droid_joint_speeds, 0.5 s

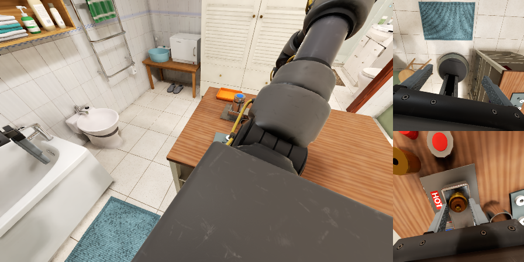R joints 9 127 -85 98 -15 29 -101, 87 -756 78, 0 0 -100, -12 99 0, 46. L joints 151 -6 -135 100 -26 51 -158, 457 10 285, 0 0 -100, 0 -100 0, 110. Torso joints 706. Base. Head -59 46. Camera 92 -69 544, 36 -60 -72, -86 -52 0

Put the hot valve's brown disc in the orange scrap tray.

[0.00, 0.01, 0.00, 0.01, 0.00, 0.00, 0.00, 1.00, 0.00, 0.00, 0.00, 0.00, 0.00, 0.00, 0.00, 0.00, 0.000, 0.000, 0.000, 0.000, 0.00, 0.00]
